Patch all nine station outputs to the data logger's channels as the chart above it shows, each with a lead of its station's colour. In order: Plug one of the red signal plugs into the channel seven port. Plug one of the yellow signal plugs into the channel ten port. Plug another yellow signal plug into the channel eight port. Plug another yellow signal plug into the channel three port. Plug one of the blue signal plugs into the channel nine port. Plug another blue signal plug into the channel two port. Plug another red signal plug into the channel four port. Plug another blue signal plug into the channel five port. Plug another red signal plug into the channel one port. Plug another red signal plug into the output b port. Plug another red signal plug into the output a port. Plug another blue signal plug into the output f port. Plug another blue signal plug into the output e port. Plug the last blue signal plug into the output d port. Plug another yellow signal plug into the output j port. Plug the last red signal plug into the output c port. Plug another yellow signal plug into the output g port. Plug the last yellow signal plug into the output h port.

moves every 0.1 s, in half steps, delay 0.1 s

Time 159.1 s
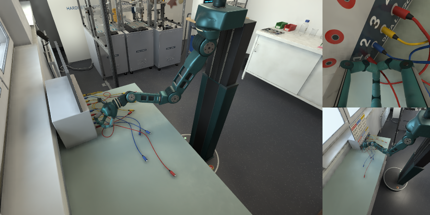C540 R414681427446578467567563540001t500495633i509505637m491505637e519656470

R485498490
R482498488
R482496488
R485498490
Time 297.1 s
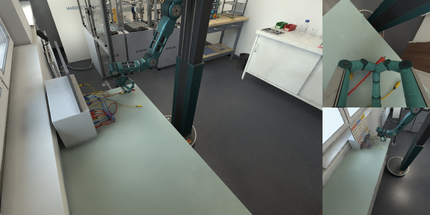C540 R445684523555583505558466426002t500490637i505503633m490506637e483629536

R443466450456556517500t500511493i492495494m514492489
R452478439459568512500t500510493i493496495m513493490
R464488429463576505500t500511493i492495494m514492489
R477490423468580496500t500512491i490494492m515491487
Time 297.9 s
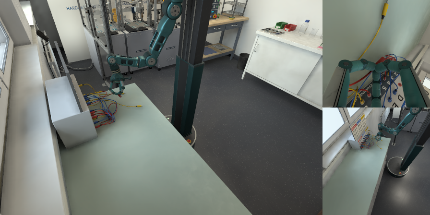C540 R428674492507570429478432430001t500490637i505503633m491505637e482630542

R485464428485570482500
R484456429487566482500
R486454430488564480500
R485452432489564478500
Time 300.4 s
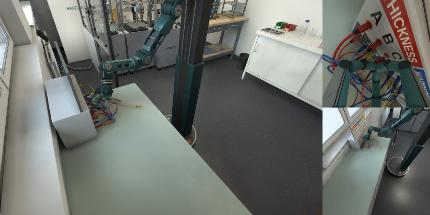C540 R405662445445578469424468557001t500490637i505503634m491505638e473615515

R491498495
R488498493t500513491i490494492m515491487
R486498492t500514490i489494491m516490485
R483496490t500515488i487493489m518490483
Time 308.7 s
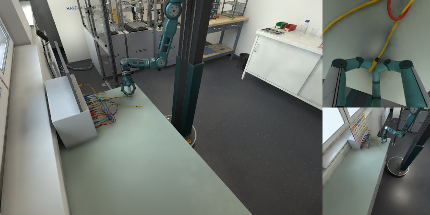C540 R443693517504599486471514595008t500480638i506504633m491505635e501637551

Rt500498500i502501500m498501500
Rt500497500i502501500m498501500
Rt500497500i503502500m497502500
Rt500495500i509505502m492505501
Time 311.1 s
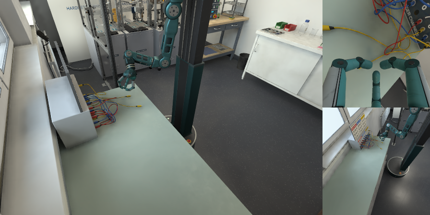C540 R434676511459582459414480547020t500481636i516509636m484509636e507638552

R466508483498432545500
R467506486499430543500
R467504489498430540500
R470502492500428537500
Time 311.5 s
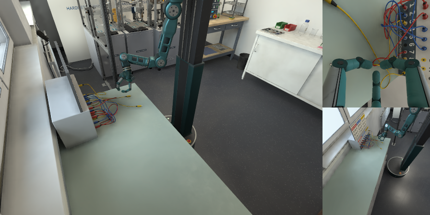C540 R427677507461567436413451501020t500481636i516509636m484509636e500637552

R472500496503426536500
R475498500505422532500
R480498503510418528500
R487498507515416522500
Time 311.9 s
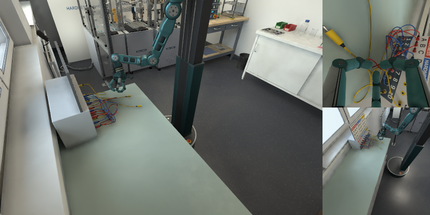C540 R421677506487561422442432456020t500481636i516509636m484509636e486633551

R492498510518416517500
R501500510522416510500
R510504510527416506500
R521506512531418501500
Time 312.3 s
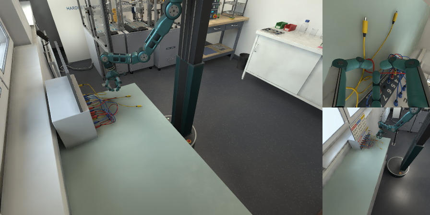C540 R422677509528572437489437423020t500481636i516509636m484509636e470624546

R530510512536420497500
R540516511537424495500
R544522508535430494500
R541528509530442496500
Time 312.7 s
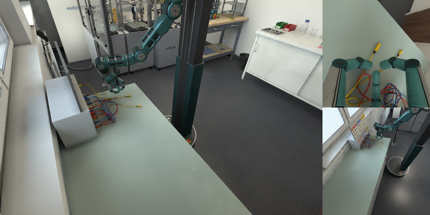C540 R430681513555581483537457418020t500481636i516509636m484509636e465618534

R533526507523454499500
R525522505516468500500
R516516504511480501500
R508510502
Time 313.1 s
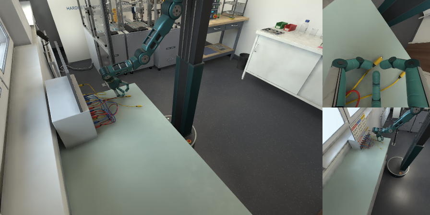C540 R436686515557581514561469427020t500481636i516509636m484509636e469619527

hold
R500500500500500500500
hold
hold
R504510493
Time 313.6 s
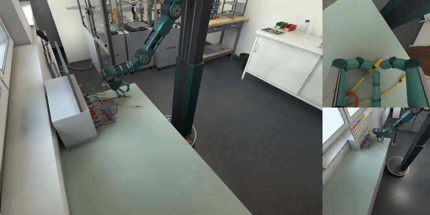C540 R437687516556581517563471428020t500481636i516509636m484509636e471620526

R509520489500502500500
R509522489
R508520490
R509516496
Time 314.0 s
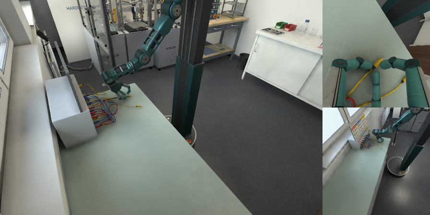C540 R438690514557581516563471428020t500481636i516509636m484509636e470619525

R509514500t500503500i498499500m502499500
R505512503t500505500i496498500m504498500
R505514503t500505500m503498501
R505514503501502498500t500504500i496498500m503498501
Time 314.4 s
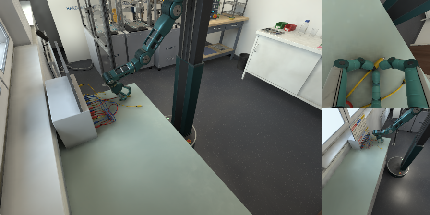C540 R439692513556582516563471428014t500485636i514508636m487508635e471619524

R505512503t500504500i496498500m503498501
R504506505t500501501i500500501
R504500505t500498500m503498501
R505496503t500502498i495497497m503498497
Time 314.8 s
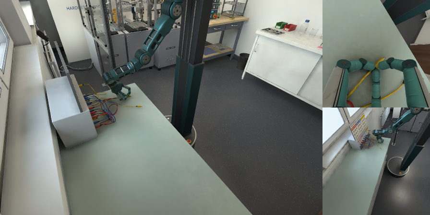C540 R439692513556582515563471428009t500488637i512507637m489506636e471619525

R502490501
R498484499t500505498i495497497m503498497
R496480500m504497497
R496480500t500505498i496498498m505497497
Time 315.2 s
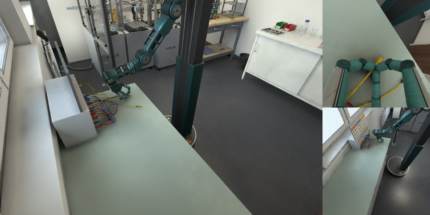C540 R439690513556581516562471427005t500488636i508505634m490506636e471619525

R496480500t500505497i496497497m507496496
R498486499t500506497i496498498m507496495
Rt500506496i496498497m508495494
Rt500507496i495497498m509495494
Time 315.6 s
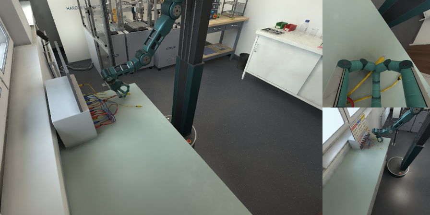C540 R438686513556581516562471427002t500489636i506503633m491505636e471620525

Rt500507495i495497497m510494493
R497498501498502499500t500508495i494497496m511494492
R489486499491518495500t500509494i493496495m512493491
R479472497483538493500
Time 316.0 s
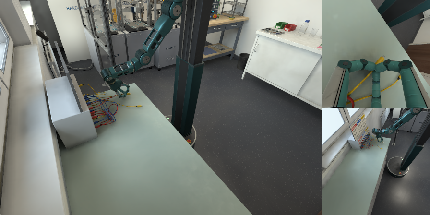C540 R438686513558581513560469426002t500490636i505503633m491505637e471620525

R457462495473558494500
R440460492467572498500t500511493i491495494m513492489
R437462490463578500500t500511492i491495493m514492488
R443470487462580502500t500510493i492495494m513493490
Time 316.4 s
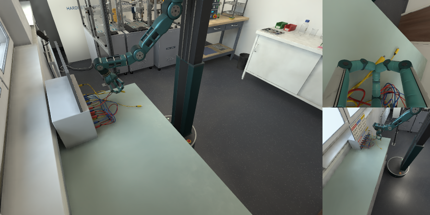C540 R428678510556577469521451416001t500490637i505503633m491505637e462615533

R447474484465584501500t500511492i491495493m514492488
R453474481467586498500
R457472478472586493500t500512491i490494492m515491487
R458470477478586490500t500513490i488493490m517490485
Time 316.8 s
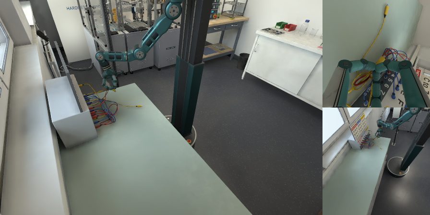C540 R416671505520563425471431434001t500490637i505503633m491505637e463619545

R458466477484584484500t500514489m518490484
R461462476487582482500
R463460477491578479500
R464462478491574475500
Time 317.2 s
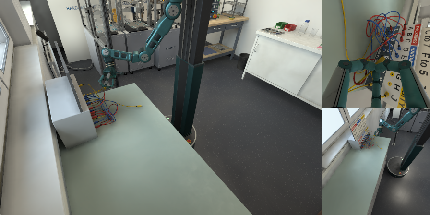C540 R405663499475555420432431474001t500490637i505503633m491505637e472625549

R461466476493572471500t500513490i489494491m516491486
R456474473497572469500t500511493i492495494m513492489
R450488467499572465500
R444502464499570465500
